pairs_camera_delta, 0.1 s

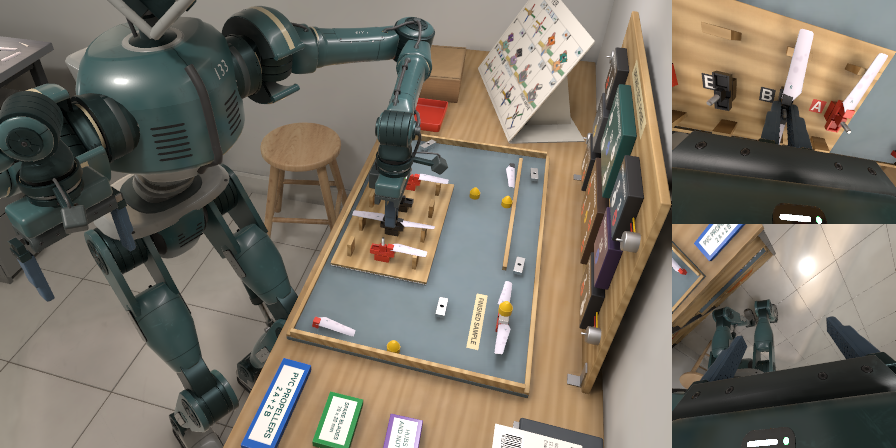R -327 53 772, 3 76 65, -66 50 -56, 110. L 112 -12 1184, 2 76 65, -30 62 -73, 11. Base. Camera 1589, -3 -76 -65

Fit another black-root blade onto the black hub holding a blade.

R: position x=+0 y=+0 z=+0 | L: position x=+1 y=+1 z=+0 rotation rx=-0.1 ry=+0.0 rz=-0.1 grip=-11 | base forward=+0 left=+0 turn_left=+0.0
